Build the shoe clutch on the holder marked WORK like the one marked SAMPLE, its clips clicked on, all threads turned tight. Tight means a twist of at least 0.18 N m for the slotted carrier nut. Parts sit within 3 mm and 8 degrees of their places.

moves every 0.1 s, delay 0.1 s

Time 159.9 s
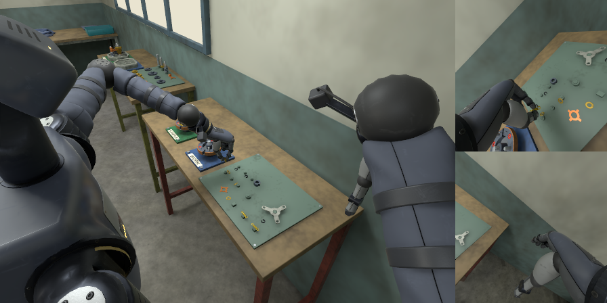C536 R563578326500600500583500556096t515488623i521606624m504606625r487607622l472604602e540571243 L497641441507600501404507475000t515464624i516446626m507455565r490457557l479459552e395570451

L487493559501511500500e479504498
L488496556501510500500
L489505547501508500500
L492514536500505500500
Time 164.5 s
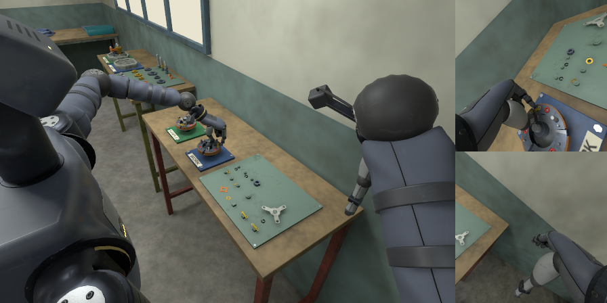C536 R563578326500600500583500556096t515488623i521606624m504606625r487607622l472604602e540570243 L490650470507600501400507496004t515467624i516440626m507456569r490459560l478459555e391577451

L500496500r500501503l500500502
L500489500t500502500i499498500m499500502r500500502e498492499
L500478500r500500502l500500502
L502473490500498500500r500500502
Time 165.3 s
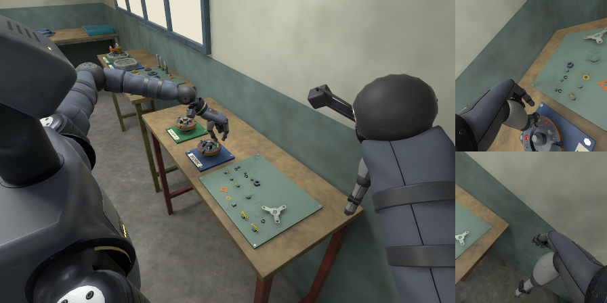C536 R562577326500600500583500556096t515488623i521606624m504606625r487607622l472604602e540570243 L493639457506600501401506488006t515469624i515438626m506456573r490460566l478460559e390571451

L514509441499488499500
L514509442500488500500
L514509442500488500500
L514510442500488499500
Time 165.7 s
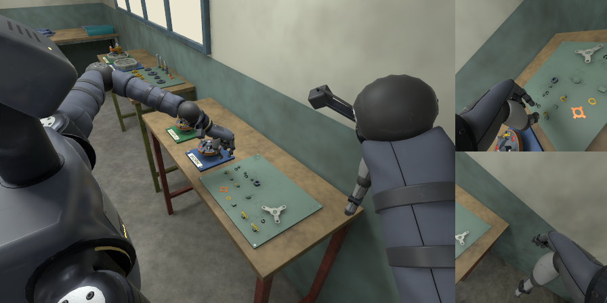C536 R562578326500600500583500556096t515488623i521606624m504606625r487607622l472604602e540570243 L500642431506600502404506472006t515469624i515438626m506456574r490460566l479461559e404573452

L514510442500487499500e556508495
L514510442499488500500e564507488
L514510443499489500500e566508482
L513510447500490500500e561510479
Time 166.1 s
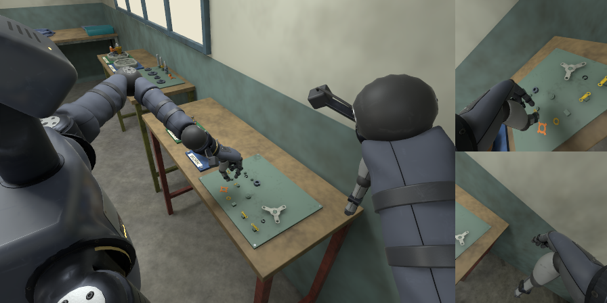C536 R563577326500600499583500556096t515488623i521606624m504606625r487607622l472604602e540570243 L505646409506600503410507457006t515469624i515438626m506456574r490460566l479461559e423575449

L511509454500492500500
L508511465500495500500
L505512477500497500500
L502511487
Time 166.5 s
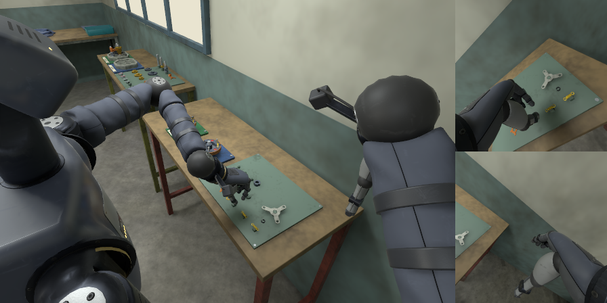C536 R563578326500600500583500556096t515488623i521606624m504606625r487607622l472604602e540570243 L510651387506600504416507446006t515469624i515438626m506456574r490460566l479461559e448582439

L501507495
hold
hold
hold
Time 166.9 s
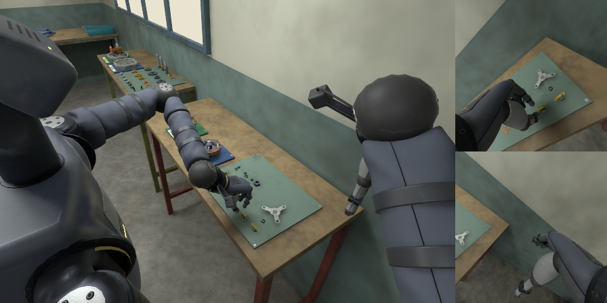C536 R563578326500600500583500556096t515488623i521606624m504606625r487607622l472604602e540570243 L511654385506600504416507446006t515469624i515438626m506456574r490460566l479461559e449584438

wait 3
L504505501
L507510501
L507511500e504505497
L504510500e504502497
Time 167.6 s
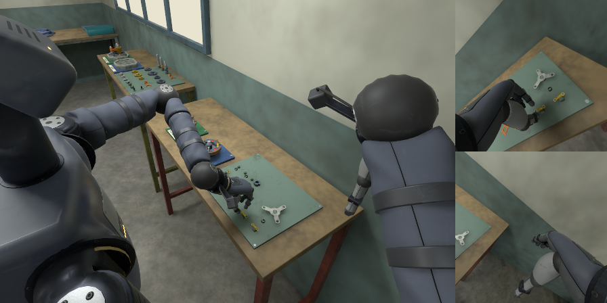C536 R563578326500600500583500556096t515488623i521606624m504606625r487607622l472604602e540570243 L513657385506600504416507446006t515469624i515438626m506456574r490460566l479461559e450585437

L502509500
L500507500
L500505500
L500504500
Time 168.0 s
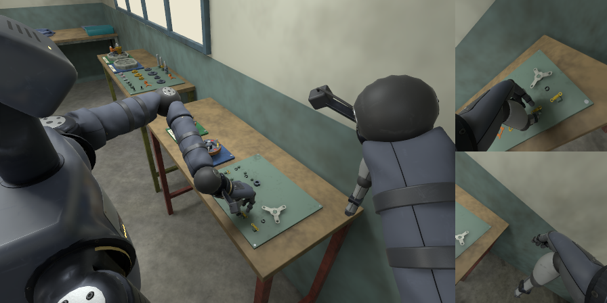C536 R563578326500600500583500556096t515488623i521606624m504606625r487607622l472604602e540570243 L514660385506600504416507446006t515469624i515438626m506456574r490460566l479461559e451587436

L500502500
hold
L500500500t500496500i501505500
Li501506500
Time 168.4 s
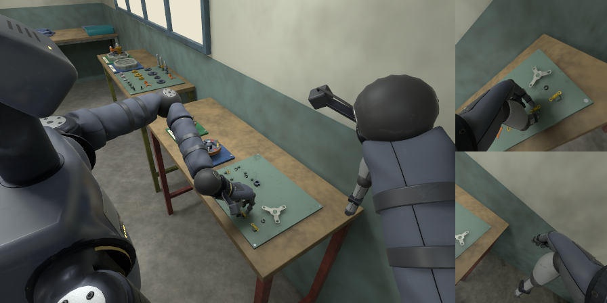C536 R563578326500600500583500556096t515488623i521606624m504606625r487607622l472604602e540570243 L514661385506600504416507446005t515468624i515439626m506456574r490460566l479461559e451587436

Lt500496500i501506500
Lt500496500i501506500
Lt500501500i501506500
Lt500497499i500505498m500500499
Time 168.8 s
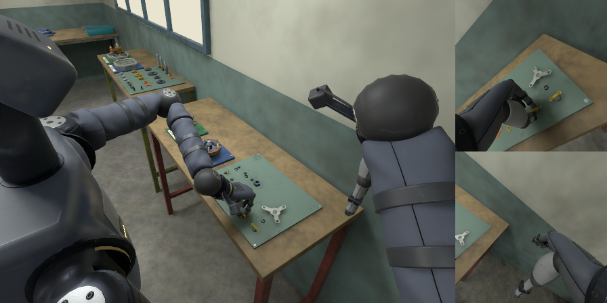C536 R563578326500600500583500556096t515488623i521606624m504606625r487607622l472604602e540570243 L514661385506600504416507446000t515465625i517445627m506457574r490460566l479461559e451587436

Lt501493498i501507497m500500497r500500497l500500497
Lt501491497i501504497
Lt501487497i501505498m500500497r500500497
L499498500m500500497r500500497l501499498
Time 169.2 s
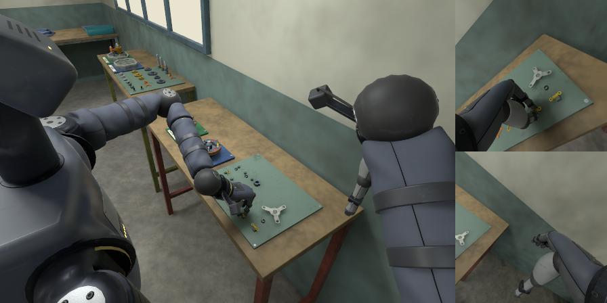C536 R563578326500600500583500556096t515488623i521606624m504606625r487607622l472604602e540570243 L514661385506600504416507446000t515464624i517447626m506457571r490460563l479461557e451587436

L500496500t501490498i501508498m500500497r500500497l501499498
L500493500
L500492500t501493498i501511497m500500497r500500497l500500498
L500491500
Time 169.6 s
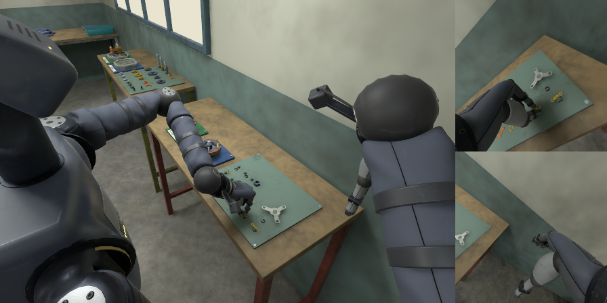C536 R563578326500600500583500556096t515488623i521606624m504606625r487607622l472604602e540570243 L514658385506600504416507446000t515463624i516446626m506456568r490460560l479460554e451586436

L500491500m500500497r500499498l500500498
L500493500
hold
L500499500t502491497i501508497m500499499r499499499l500499499
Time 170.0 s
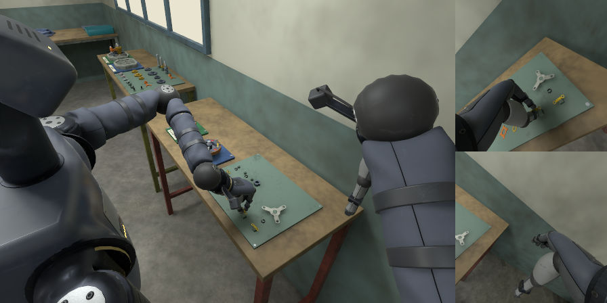C536 R563578326500600500583500556096t515488623i521606624m504606625r487607622l472604602e540570243 L514656385506600504416507446000t515464625i516447626m506456565r491459558l479460553e451585437

hold
hold
hold
Li501505498r500499500
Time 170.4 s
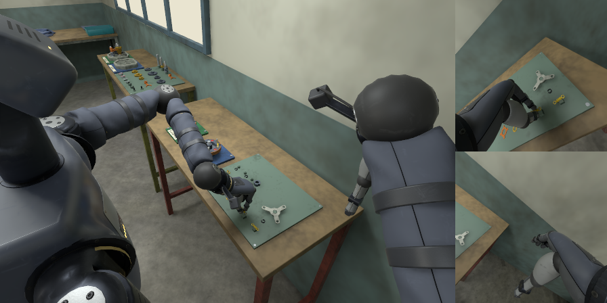C536 R563578326500600500583500556096t515488623i521606624m504606625r487607622l472604602e540570243 L514656385506600504416507446000t515466625i517449625m506456565r490458558l478459552e451585437

hold
hold
L497488505500497500500
L494478513500493500500e492484507
L488480529500487500500e483486512
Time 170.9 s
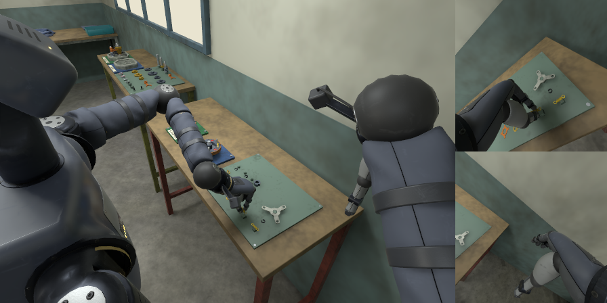C536 R563578326500600500583500556096t515488623i521606624m504606625r487607622l472604602e540570243 L513652387506600504418507443000t515466625i517449625m506456565r490458558l478459552e449581438

L482486543500481500500e474492515
L479489552500476500500e469493518
Re500499500 L478490555500474500500e469495515
L478491556500472500500e470496513
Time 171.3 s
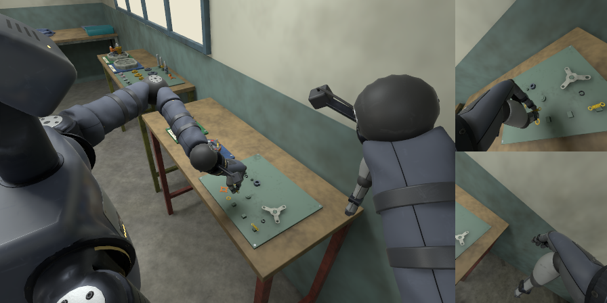C536 R563577326500600500583500556096t515488623i521606624m504606625r487607622l472604602e540570243 L505646406505600505439507421000t515466625i517449625m506456565r490458558l478459552e436578445

L478491555500470501500e474497510
L478490555500469501500e476497508
L478491556501469500500t503488497i501504499e477497507
L477492556501469500500e478497506
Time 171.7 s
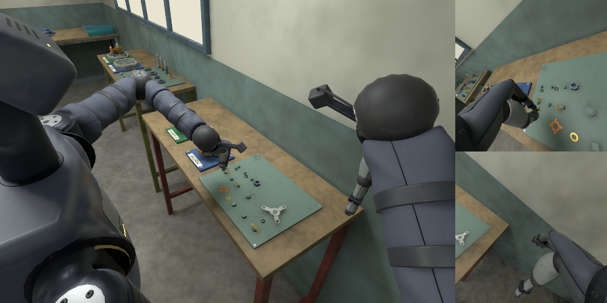C536 R563578326500600500583500556096t515488623i521606624m504606625r487607622l472604602e540570243 L495642431502600506480506402000t515466625i517449625m506456565r490458558l478459552e424577449

L478492556500469500500
L478494556500470501500
L477496556501472501500i500508497
L478498555501474500500e488501502
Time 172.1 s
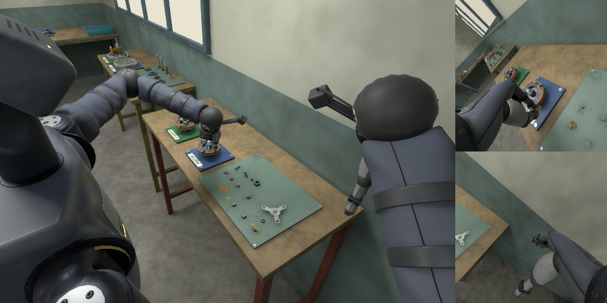C536 R563578326500600500583500556096t515488623i521606624m504606625r487607622l472604602e540570243 L485639455498600506525506403000t516464625i517446626m506456565r490458558l478459552e416577451

L479500553500477500500e491498501
L482506545500482500500
L486513534501488500500
L493519518501494500500
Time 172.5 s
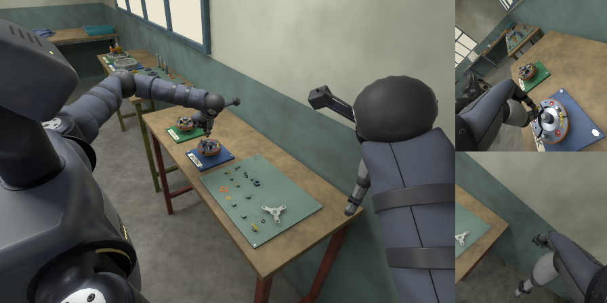C536 R563578326500600500583500556096t515488623i521606624m504606625r487607622l472604602e540571244 L476641476496600505554506416000t516463625i516446626m506455565r490458558l478459552e413578451

L498520505
L500513500
L500506499
hold
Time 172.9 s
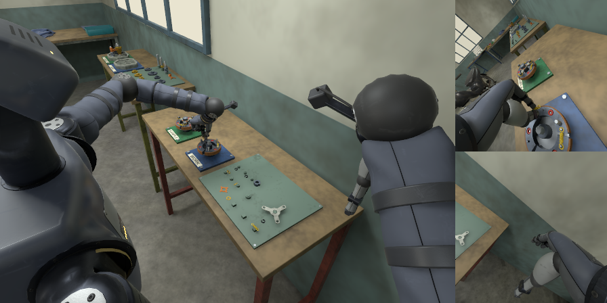C536 R563578326500600500583500556096t515488623i521606624m504606625r487607622l472604602e541571244 L475647479496600506557507418000t516463625i516446626m506455565r490458558l478459552e413581451

Lt500491497
hold
hold
hold
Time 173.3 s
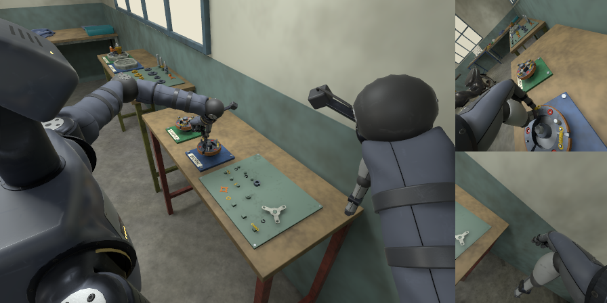C536 R563578326500600500583500556096t515488623i521606624m504606625r487607622l472604602e540571244 L475648479496600506557507418000t516463624i516446626m506455565r490458558l478459552e413581451

L501500500500498500500
L503501500500497500500
L502502500
L500503501
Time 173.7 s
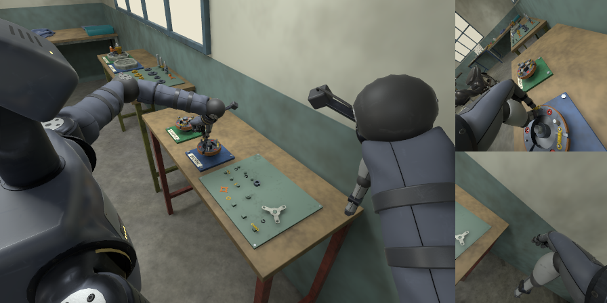C536 R563578326500600500583500556096t515488623i521606624m504606625r487607622l472604602e540571244 L476648479496600506559507419000t515463624i516446626m506455565r490458558l478459552e415582451

L500503500
L500503500
L500502500
L500502500
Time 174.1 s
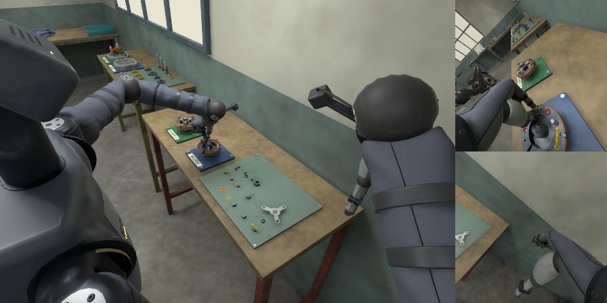C536 R563578326500600500583500556096t515488623i521606624m504606625r487607622l472604602e540571244 L476649479496600506559507419000t515463624i516446626m506455565r490458558l478459552e415582451

L499501499
L498501498500501500500
L498501499500502500500
L498501500500503500500
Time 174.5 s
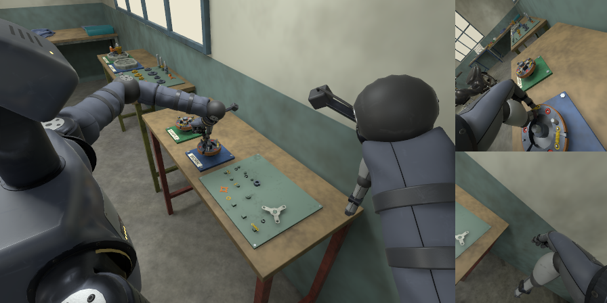C536 R563578326500600500583500556096t515488623i521606624m504606625r487607622l472604602e540571244 L475650479496600506558507419000t515463624i516445626m506455565r490458558l478459552e415582451

L499501500500503500500
L500500500500503500500
L501500501
hold
